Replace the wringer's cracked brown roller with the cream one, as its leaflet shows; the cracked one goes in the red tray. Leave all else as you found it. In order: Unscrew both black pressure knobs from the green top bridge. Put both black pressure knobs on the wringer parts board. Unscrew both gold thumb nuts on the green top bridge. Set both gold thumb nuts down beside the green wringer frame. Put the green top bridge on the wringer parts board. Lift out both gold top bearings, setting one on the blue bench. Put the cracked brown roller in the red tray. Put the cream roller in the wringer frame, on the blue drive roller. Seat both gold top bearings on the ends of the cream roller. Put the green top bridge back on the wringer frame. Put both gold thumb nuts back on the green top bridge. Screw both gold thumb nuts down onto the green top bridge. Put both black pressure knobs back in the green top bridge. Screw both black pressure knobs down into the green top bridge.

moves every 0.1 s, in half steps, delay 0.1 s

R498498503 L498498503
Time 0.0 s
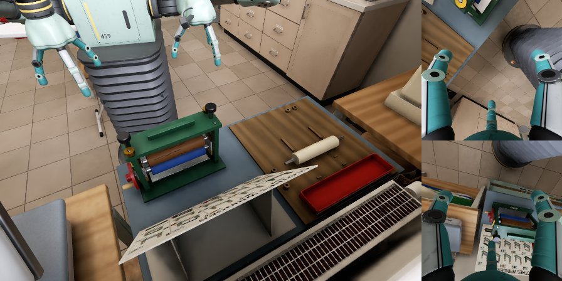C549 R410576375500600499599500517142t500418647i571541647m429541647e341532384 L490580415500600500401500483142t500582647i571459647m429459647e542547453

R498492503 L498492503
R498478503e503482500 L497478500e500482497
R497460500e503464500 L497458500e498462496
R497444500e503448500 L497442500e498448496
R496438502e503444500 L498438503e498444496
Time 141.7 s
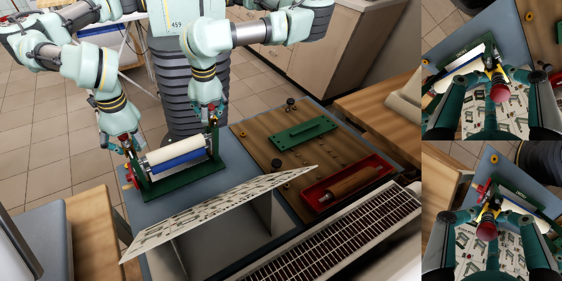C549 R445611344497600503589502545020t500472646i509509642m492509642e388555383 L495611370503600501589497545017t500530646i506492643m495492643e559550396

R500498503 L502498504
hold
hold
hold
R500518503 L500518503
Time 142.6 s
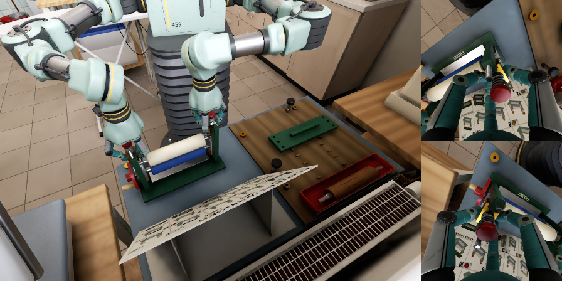C549 R445621344497600503589502545020t500472646i509509642m492509642e388561383 L495621370503600501589497545017t500530646i506492643m495492643e559556396

R500542503 L500544503
R500522503 L500522503
hold
hold
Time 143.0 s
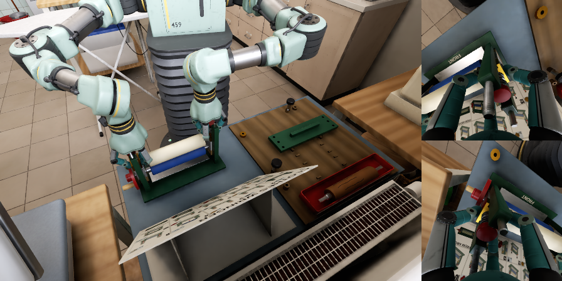C549 R445627344497600503589502545020t500472646i509509642m492509642e389565383 L495627371503600501589497545017t500530646i505492642m495493643e559560396

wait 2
Rt500524489i500487497m499487497 Lt500479492i483513487m517513487
R500496503t500508497i500496499m500496499 L502498501t500493498i494505496m506505496
Rt500499500i501500500m499500500 Lt500501500i501500500m499500500
Rt500498500i502501500m498501500 Lt500502500i502499500m498499500
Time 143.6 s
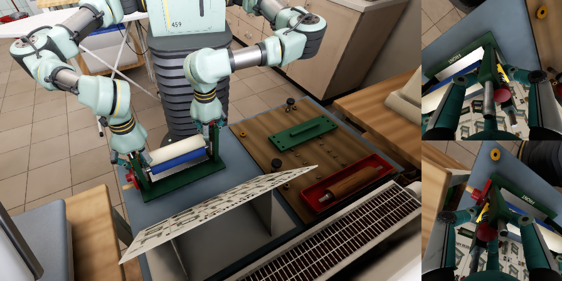C549 R445627344497600503589502545021t500471646i508510642m492510642e389565383 L495627370502600501589497545018t500532647i506493643m494492643e559560396

R500494503t500497500i504501500m496501500 L500496503t500502500i503498500m498498500
R500488503t500497500i505501501m495501501 L500490503t500503499i504498500m497498500
R500468503t500487500i522509503m479509503 L500468503t500512499i523489503m480491502
R500442503i524510504m477510504 L500444503t500515500i533485503m475489503
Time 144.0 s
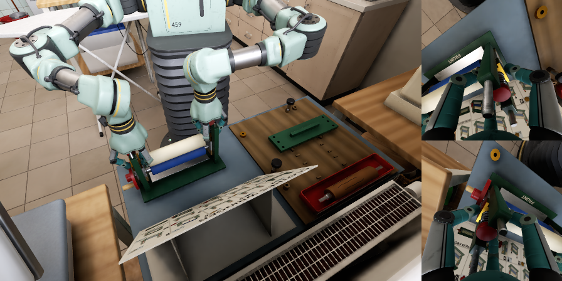C549 R445626344497600503589502545030t500466646i513512643m488512642e389564383 L495626370503600501589497546026t500536646i510491643m491490643e559560396

R502414501t500493500i519508503m481508503 L500416503t500509501i524489503m478491503
R498396503500498500500t500500501 L504398505500504500500t500500501i511495501m487495501
R479388511500486500500m495501501 L517386508502522501500t500495500i502500501
R453392522500472497500i502500500 L539390515502544501500t500495499m497499500
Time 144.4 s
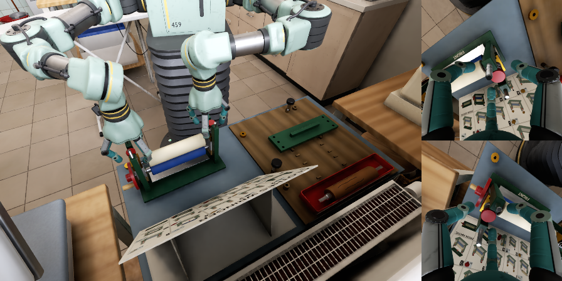C549 R444612344497600503589502546066t500457647i534521646m466521646e387554383 L495612370503600501590497544069t500546647i536478646m466480646e560549396

R412418538498460496500 L578436527502562501500
R378448552498456496500 L612490539502570501500t500499500
R361470559498456496500 L635536544502570501500
R365480557500460497500 L643558548502566501500
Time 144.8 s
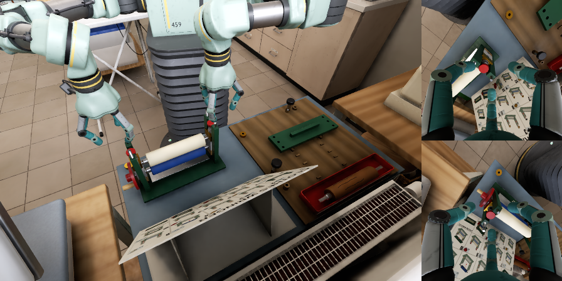C549 R429599350498600501576501564067t500458647i536520646m464521647e370547393 L509603375502600501599498511067t500542646i536479647m465480646e575543404

R389484545500468497500 L646566547502564501500
R417488535500476500500 L646568547502562501500
R453492522500486500500 L646568547500562500500
L646568547500562500500
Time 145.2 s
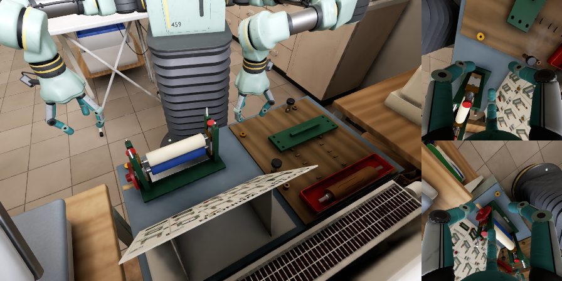C549 R410597357500600500563500577067t500458647i536520646m464521647e357545404 L533614382501600501596499473067t500542647i536479647m465480646e595548419

L643566548500564500500
L643566548500564500500
L643566548500564500500
L643566548500562500500
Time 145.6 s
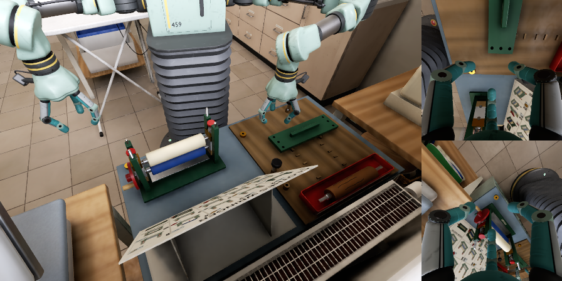C549 R409597358500600500562500578067t500458647i536520646m464521647e356545404 L558626390501600500580500440067t500542647i536479647m465480646e609552438

L637564546500560500500e547514600
L628558541500556500500e535508585
L603548534500546500500
L576534526500534500500
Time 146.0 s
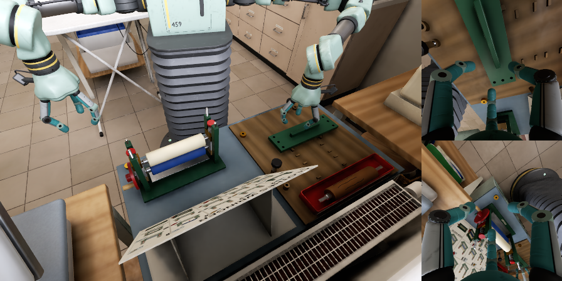C549 R409597358500600500562500578067t500458647i536520646m464521647e356545404 L581637397500600500555500416067t500542647i536479647m465480646e616554454

L543520516498520499500
L519506508498510499500
L505500504
hold
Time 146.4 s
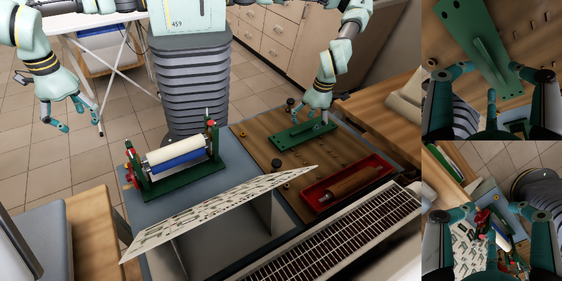C549 R409597358499600500562500578067t500458647i536520646m464521647e356545404 L588641399500600500544500410067t500542647i536479647m465480646e617555458

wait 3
R498498503
R496498502 L497496500
hold
hold
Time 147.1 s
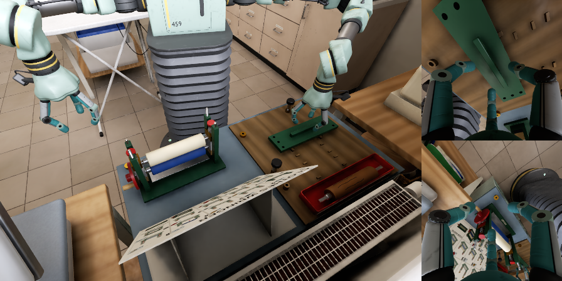C549 R409597358499600500562500578067t500458647i536520646m464521647e356545404 L588641399500600500544500410067t500542647i536479647m465480646e617555458

hold
hold
L500512500t500492500i492504500m507504500
L498526499t500497499i496502499m504502499
L498538499t500488497i485509495m515509496
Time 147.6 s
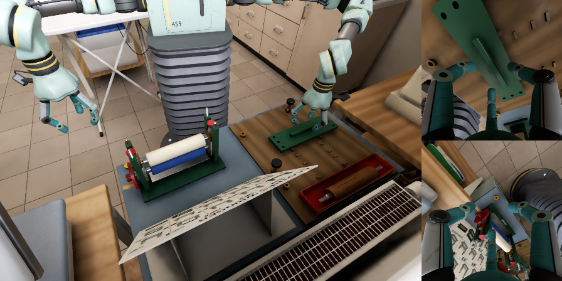C549 R409597358499600500562500578067t500458647i536520646m464521647e356545405 L588643399500600500544500410058t500537646i532482647m469482646e617556457

L498538499t500496500i496502500m504502500
L499532502i498501501m502501501
L500524503499500502500t500501501i500500501m500500501
Lt500488497i485509495m515509495
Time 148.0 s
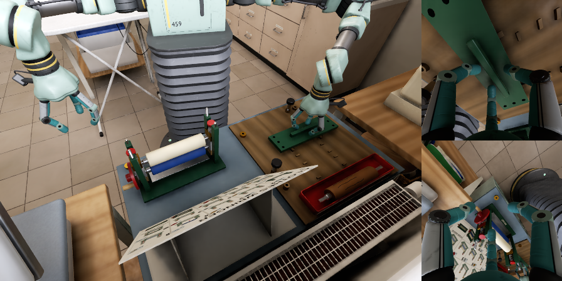C549 R409597358499600500562500578067t500458647i536520646m464521647e356545405 L588649399500600500544500410047t500533646i527485646m474485646e616558455

Lt500498501i500500501m499500501
Lt500493499i493504498m507504498
Lt500505502i508495503m491495503
L499498502m494496502
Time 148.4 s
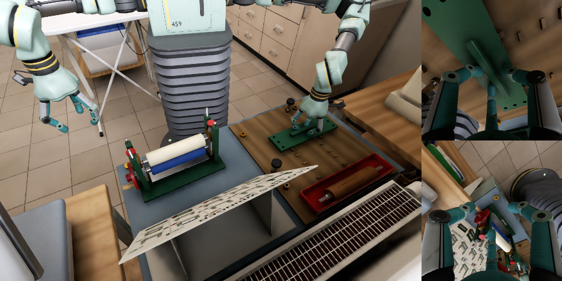C549 R409597358499600500562500578067t500458647i536520646m464521647e356545405 L588650399500600500544500410034t500527646i521488645m479488645e617558455

Li506496502m494496502
Lt500491500i492504500m508504500
Lt500488500i489506500m510506500
Lt500487500i489506500m511507500
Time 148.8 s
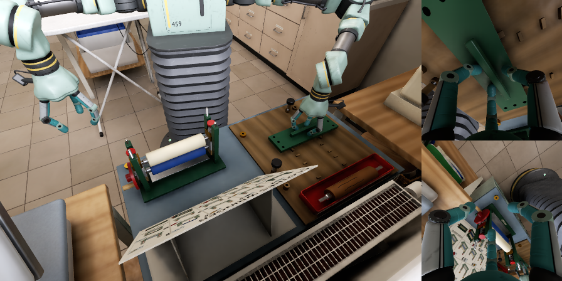C549 R409597358499600500562500578067t500458647i536520646m464521647e356545405 L588650399500600500544500410031t500523647i520488647m480488647e617558455

Lt500496499i496503498m505503498
Lt500488494i484510491m516510491
Lt500478486i472517479m528517479
Lt500471480i467520471m532521471
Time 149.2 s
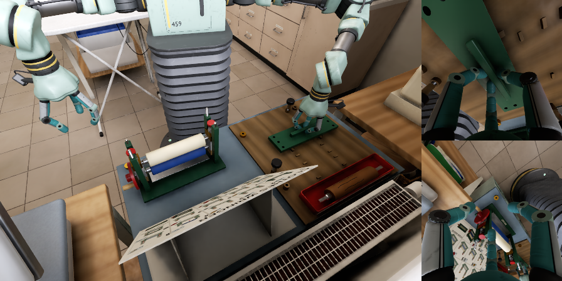C549 R409597358499600500562500578067t500458647i536520646m464521647e356545405 L588650399500600500544500410009t500517645i507492642m493492642e616559455

Lt500471480i477519479m523519479
L499492502t500469479i479520479m522520479
L499490502i479521480
L499476502m521521479
L499452502
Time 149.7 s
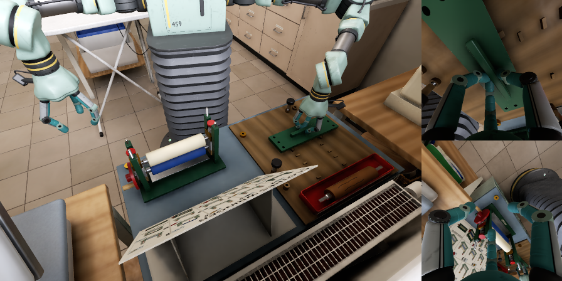C549 R409597358499600500562500578067t500458647i536520646m464521647e356545405 L588650399500600500544500410007t500516645i505492642m494492642e617558455

L496420499i480522479m521522479
L490386500
L478364493
L462350491i481522480m520522479e496444492
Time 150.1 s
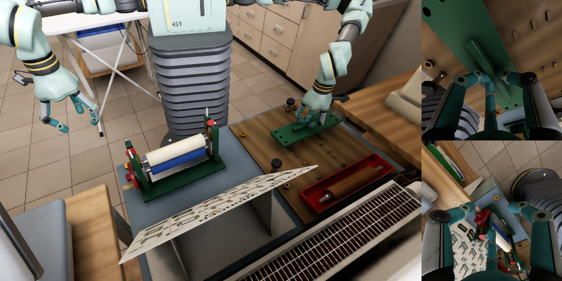C549 R409597358499600500562500578067t500458647i536520646m464521647e356545405 L587637399499600499544500410007t500516645i505493642m494493642e618553459

Re504508495 L439352481e489444469
L414360474i482523480m519523480e477438442
L392380466e465442417
L374400460e451446396
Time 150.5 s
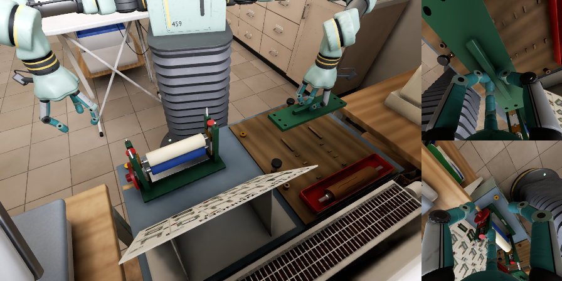C549 R409597358499600500562500578067t500458647i536520646m464521647e356546404 L577614395499600499544500410007t500516645i505493642m494493642e615543452

L362424456i483523481m517523480e442454386
L353442454e426460377
L349456453t500468478i484523482m516523481e414472372
L346462451e405478375
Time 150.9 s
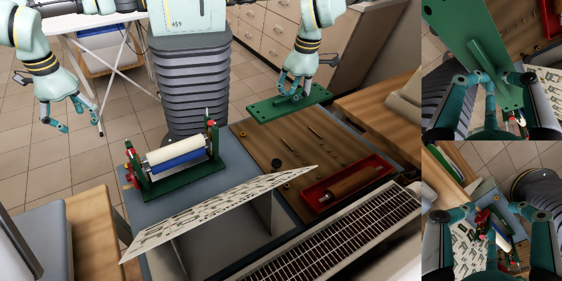C549 R409597358499600500562500578067t500458647i536520646m464521647e356546404 L554602387500600500544500410007t500517645i505493642m494493642e604536432

L346466451e393476381
L346468451499498502500t500468477i485524482m515524482
L347466452
L347466452i486524483
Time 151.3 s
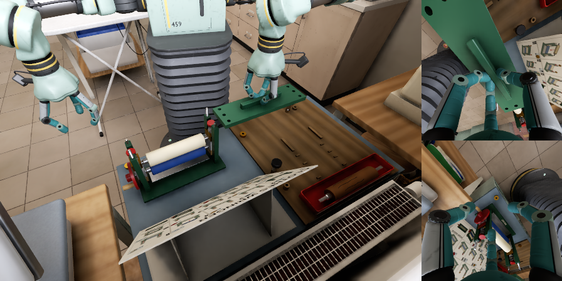C549 R408597358499600500562500578067t500458647i536520646m464521647e356546404 L528597378500600500545500411007t500517645i505493642m494493642e585532413

L347466452i487524483m514524483
L347468452
L347466452
L347466452t500467476i488524484m512525483
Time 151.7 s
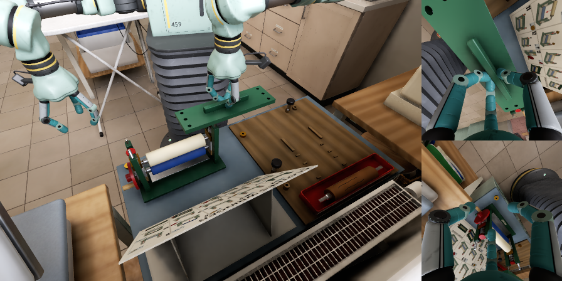C549 R408597358500600500562500578067t500458647i536520646m464521647e356546405 L501593369500600500545500411007t500517645i506494642m494494642e561530400

L353470454t500469480i474518474m526518474
L361480457
L390500465
L429524478
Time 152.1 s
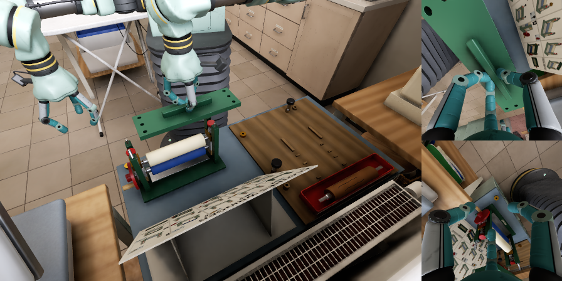C549 R408597358500600500562500578067t500458647i536520646m464521647e356546404 L476589361500600500545500411007t500516645i505493642m495493642e536529394

L467532490
hold
hold
hold
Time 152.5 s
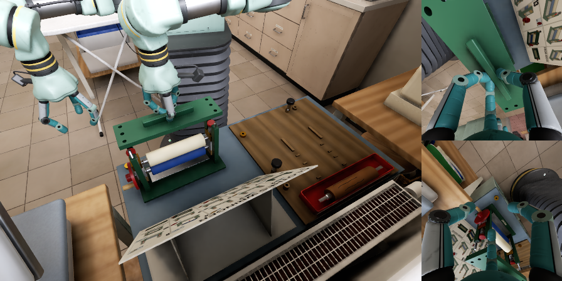C549 R408597358500600500562500578067t500458647i536520646m464521647e356546404 L469594359500600500545500411007t500516645i505493642m495493642e532532393

L502494504
hold
hold
hold
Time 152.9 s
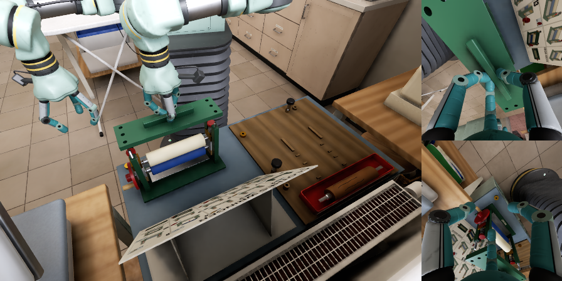C549 R408597358500600500562500578067t500458647i536520646m464521647e356546404 L469594359499600499545500411007t500516645i505493642m495493642e532532393

L505494504
L506494505
hold
hold
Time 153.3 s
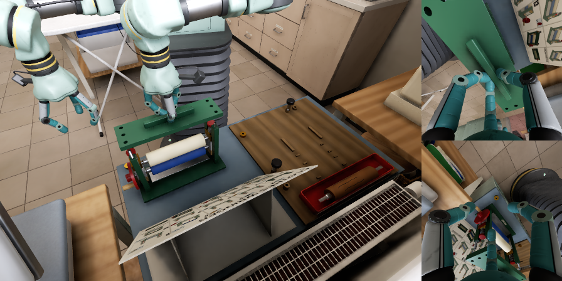C549 R408597358500600500562500578067t500458647i536520646m464521647e356546404 L470595359499600499545500411007t500516645i505493642m495493642e532532393

hold
L499498504501500498500
L498504506
L497510508
L498512506
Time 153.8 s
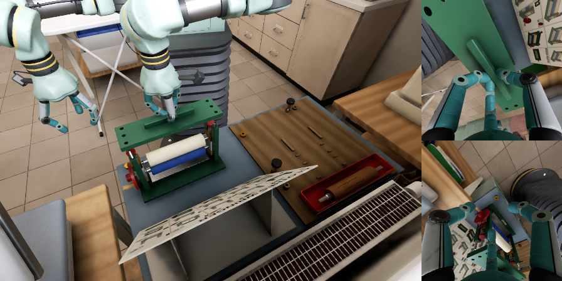C549 R408597358500600500562500578067t500458647i536520646m464521647e356546404 L469596359500600500545500411007t500516645i505493642m495493642e531533393

L501512506
L502512504
L502512504
L503512502
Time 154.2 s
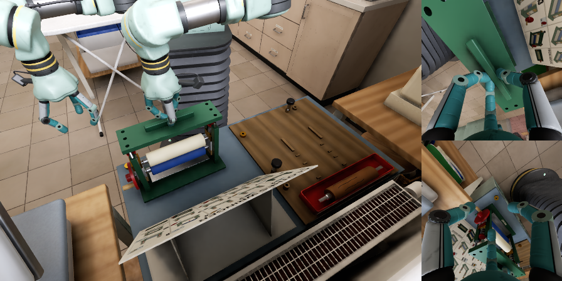C549 R408597358500600500562500578067t500458647i536520646m464521647e356546404 L469599359500600500545500411007t500516645i505493642m495493642e531535393

hold
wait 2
L502494504
hold
hold
